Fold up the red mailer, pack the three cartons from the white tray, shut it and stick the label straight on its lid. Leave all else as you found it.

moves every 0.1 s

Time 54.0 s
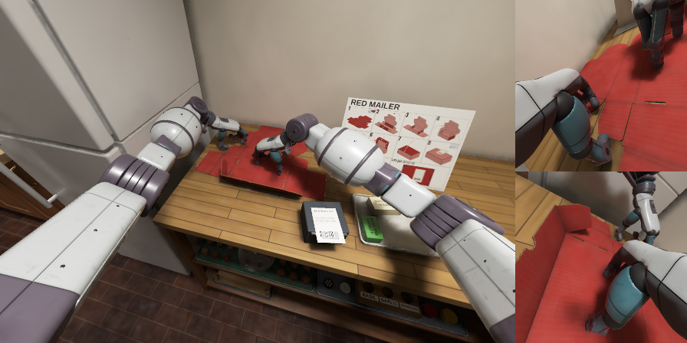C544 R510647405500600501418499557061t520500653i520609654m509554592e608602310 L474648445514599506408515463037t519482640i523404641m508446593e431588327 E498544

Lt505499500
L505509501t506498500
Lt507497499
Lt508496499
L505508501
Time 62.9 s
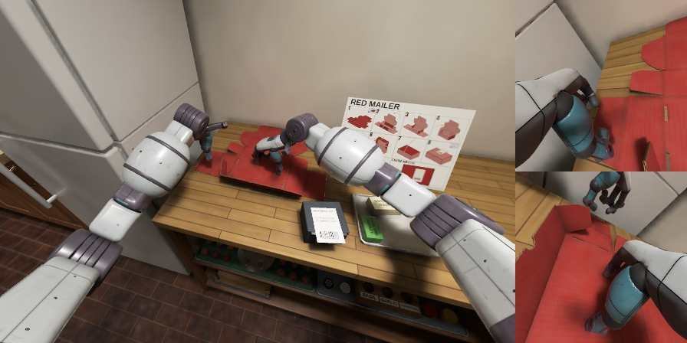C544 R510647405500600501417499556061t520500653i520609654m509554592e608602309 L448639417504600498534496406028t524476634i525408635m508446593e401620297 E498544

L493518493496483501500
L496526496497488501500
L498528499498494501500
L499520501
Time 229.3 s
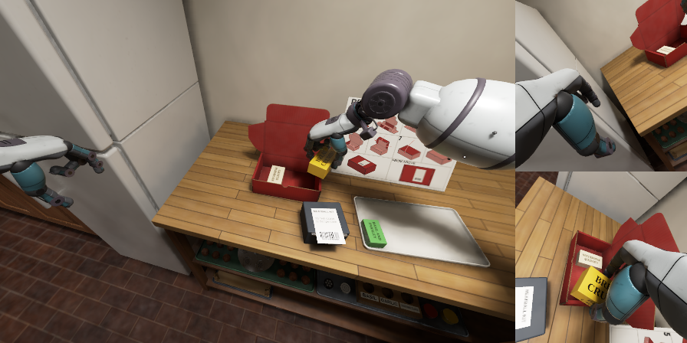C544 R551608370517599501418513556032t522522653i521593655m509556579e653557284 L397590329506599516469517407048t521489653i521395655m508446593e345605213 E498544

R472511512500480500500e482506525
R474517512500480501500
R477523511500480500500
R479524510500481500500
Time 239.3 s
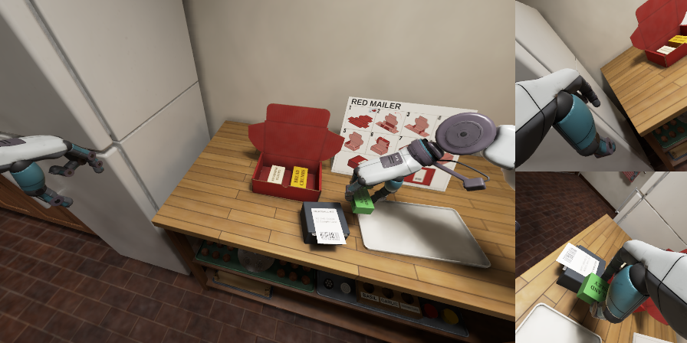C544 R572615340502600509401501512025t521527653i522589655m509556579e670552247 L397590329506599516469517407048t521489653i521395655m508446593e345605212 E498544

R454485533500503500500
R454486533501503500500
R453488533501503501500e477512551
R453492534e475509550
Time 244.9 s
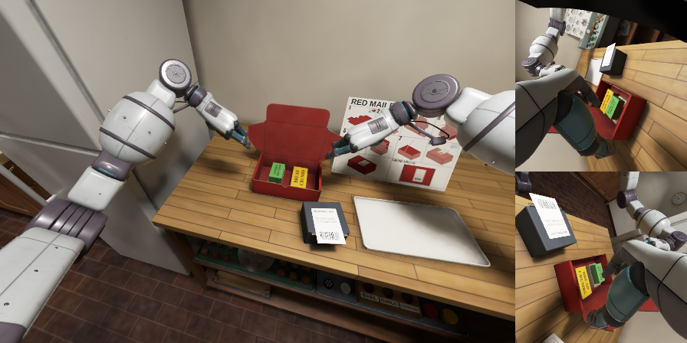C544 R569605376481587545407498464050t521510653i521607655m509554593e660562270 L485603392535588534424506564050t521491653i521394655m508446593e396603306 E498544

L529504521505517503500
L518503513504511502500
L507501505
hold
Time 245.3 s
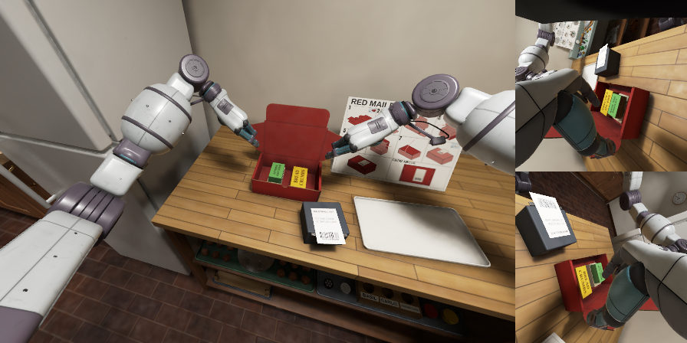C544 R569605376482587545406499465050t521510653i521607655m509554593e660562270 L491604396537587532433501574050t521491653i521394655m508446593e405598314 E498544

L499499499
hold
R502501508 L503500507
R505500520 L506500520499501500500
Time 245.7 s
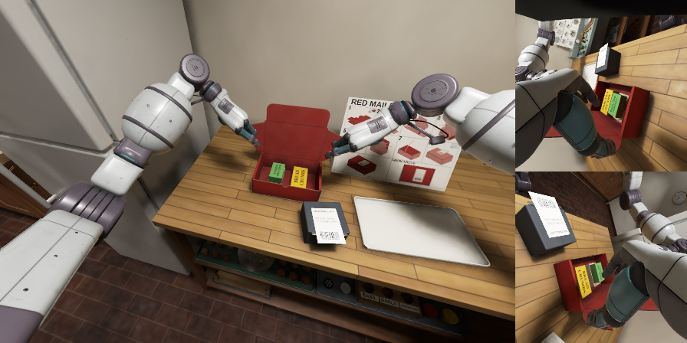C544 R569605378482587546406499465050t521510653i521607655m509554593e660562271 L492604398537587533433501574050t521491653i521394655m508446593e406598315 E498544

R507500531 L509500530
R508500535499500500500 L510500534
R502500532499501500500t500502500 L513500529500498501500t500498500i500502500
R493498525500504500500t500505500i500496500m500500499e489500519 L518499519501495500500t500494500i500505500m500500498
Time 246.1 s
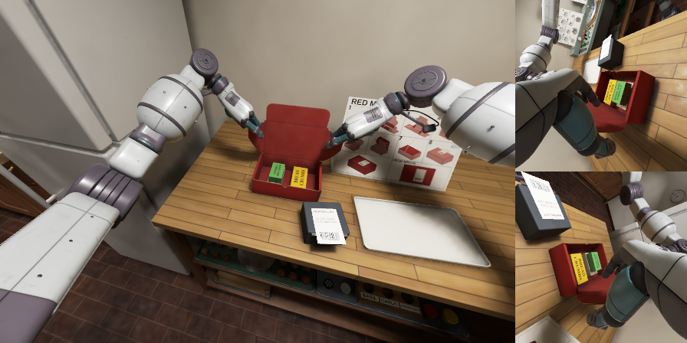C544 R571605390481588544406498465049t521510653i521607655m509554593e654565279 L496604409537588531433502574049t521490653i521395655m508446593e415591321 E498544

R483498517501508500500t500502500i500499500m500500501 L523498507501492500500t500497500i500503500m500500499
R476499511502512500500t500502500i500497500m500500501 L526499498501489499500t500496500i500504500
R476499504503515500500t500504500i500497500m500501500 L522498494502485499500t501493500i501507500m500500497
R484500497503517500500t500501500i500499500 L512501492502482498500t500499500i500501500m500500501
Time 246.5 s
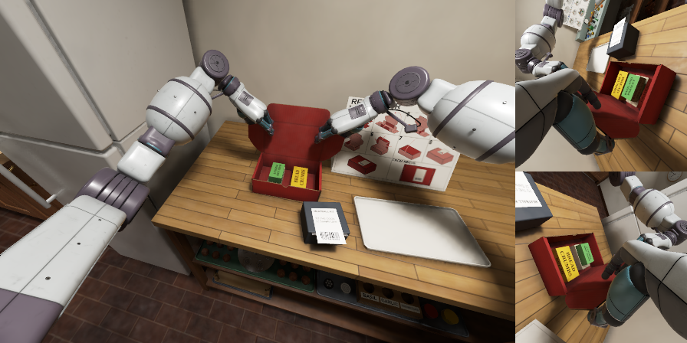C544 R563605395489587548402499481044t521514653i521603655m509554593e652565284 L505604410532587538421502562039t522483653i522402655m508446590e418593321 E498544

R493499493502519501500i500499500 L503501491502480498500i500498500
R496499491502520501500t501503500i501496500m500500499 L499500490501480498500m500500503
R496500491501521501500t501508500i501492500m500499496 L500500490501480499500t501499500i500501500
R495500491500521501500t502514499i501487499 L501500492500480500500t501498500i500501500m500499502e485511487
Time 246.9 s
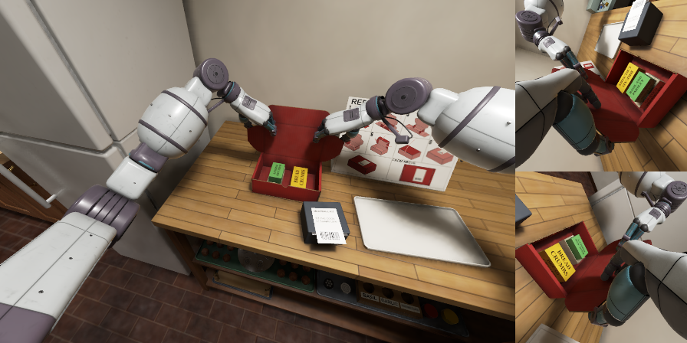C544 R562605392503586550400498509038t520517653i522597655m509554590e656563279 L505603406521586547407502538042t520486653i522399655m508446593e412601315 E498544

R494500492500521501500t502513499i501489499m500500496 L503501492499480500500t501496500i499503500m500499500
R493500493500520501500t502511499i500492499m500500496 L503500493498480499500t501492500i500507500m500500498
R491501494499520501500t501509499i500495499m500500496 L504501492498479499500t502484499i501515499m500501496
R490499495498520502500t501494501i499507501m500500506e496498507 L505500493498479500500t503476497i502522497m500501496
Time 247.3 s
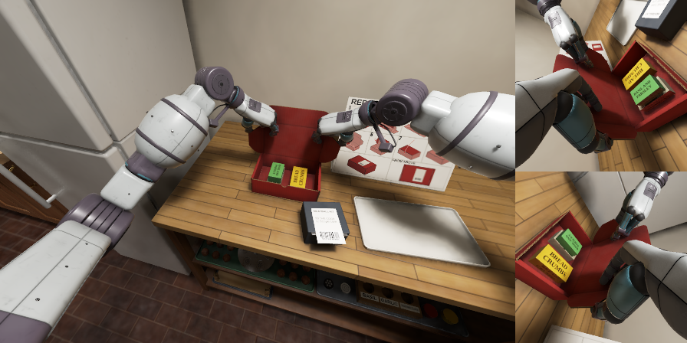C544 R560605390516587546407498536023t521527652i523587653m509554585e656562278 L505604404507587548401503510028t521477653i523411654m508446591e408605311 E498544

R489499496497520502500t501494501i499506501 L507500494497480500500m500500496
R490499497497519502500i499506501 L507500494496481499500t500505501i498491501m500500503
R491500498497518503500t502505500i500498500 L508499495496483499500t500509502i498488503m500500503
R491500499497517503500t502510499i501494499m500500498 L508499495496484499500t501510502m500500503
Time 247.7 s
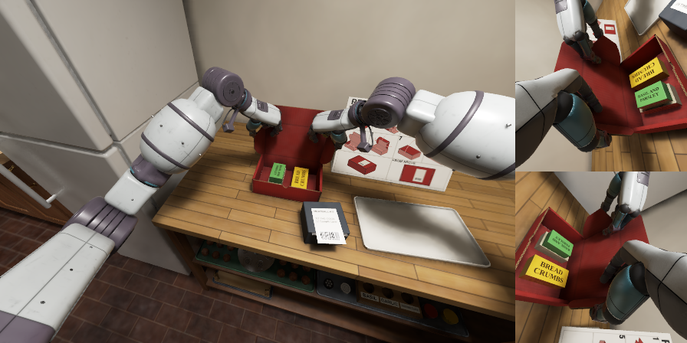C544 R557605389523590537419497558029t520523653i522591654m509554592e654562282 L507604401497590544401503485027t519476653i522409655m509446591e410607310 E498544

R491500499497516503500t502514498i501489498m500499496 L509499496496485499500t502501500i500501500m500499503
R491500500497515503500t502514498i501488498 L508500496496485499500t503498500
R490499500498514503500t502508499i500495499m500500496 L508500497496487499500t502496500m500499501
R490499501498512503500t502506499i500497500m500500496 L509500498497489499500t502491499i501506499m500499499
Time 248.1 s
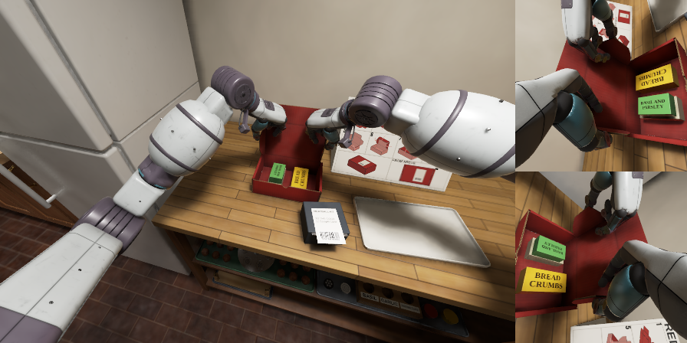C544 R554605389526592529432496573012t520533652i523580653m509553587e650565287 L510604400491592538406504466026t520476654i522411655m509446593e414608311 E498544

R490499501498510503500t502502499i500501500m500500496 L510500499497490499500t502485498i501511498m500500496
R492500502498509503500t502504499i500499500m500500496 L510500499497491499500t503479495i503517496m500501496
R493500502498508503500t502501500i500501500m500500496 L508500500497492498500i502513497m500500496
R494500502499507503500t501503500i500499500m500500496 L506499500497493498500t502485496i502511497m500500496
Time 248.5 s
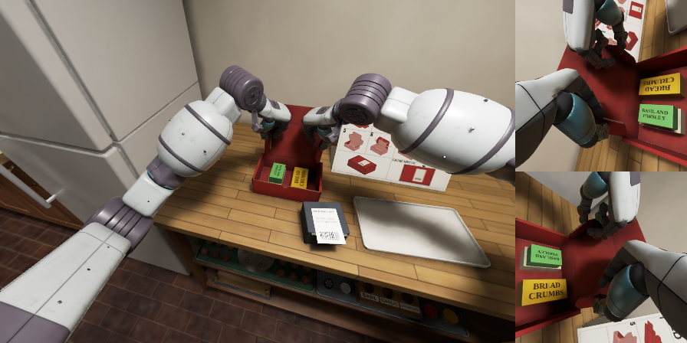C544 R551605389525594523441496581012t521534652i523580653m509553582e647566291 L513604399489594533411505455000t522458650i525428651m509446587e418609312 E498544

R496499502499507503500t502501500i500501500m500501497 L504499501498494498500t501495499i500502500m500500496
R496500501499507503500t501504500i500499500 L503499501498494499500t501494498i500503499m500500496
R497500501t502501500i500501500m500502498 L503500501498495499500t500499500i499498501m500500496
R498500500500502501500t501503499i500499500 L501500500t501497499i500501500m500500496
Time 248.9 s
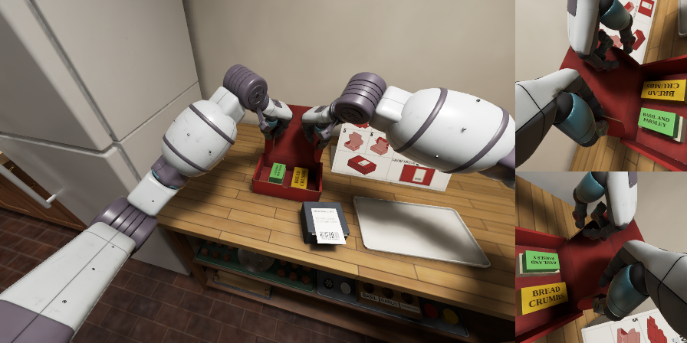C544 R550605390524595520448495585012t521535652i523580653m509555578e645568293 L514604400488595529415505448000t522455650i525431651m509446582e421609312 E498544

R501500499501498499500t501501499i500501500 L499500500501502500500t499512504i498488504m500500507
R503500496502494498500t501503499i500499500 L495500499503507502500t499514505
R505500495502490496500t501501500i500501500 L493500499504510503500t499517504i498489503
R506500495502489496500t501503500i500499500e510492490 L492500499504511503500t500511502i499495501m500500503
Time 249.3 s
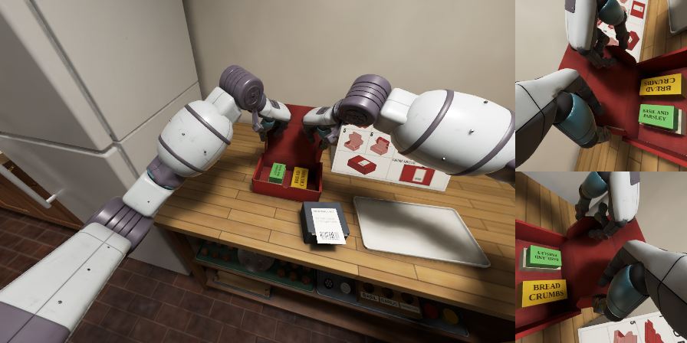C544 R551605389525594525440495580012t521535651i523580653m509556578e647567291 L512604399489593534410505457018t520471654i523418655m509446589e418609312 E498544

R507500496502488496500t500494502i499507502m500499510 L492501499503512502500m500500503
R507500496503487497500t500493502 L492501500503513501500t502504500i500497500
R507500497504485498500t500490502i499507501m500500508 L492500501504515500500t502500499i500498500m500499502
R509500497505483499500 L491499501505517499500t501501499i499496500
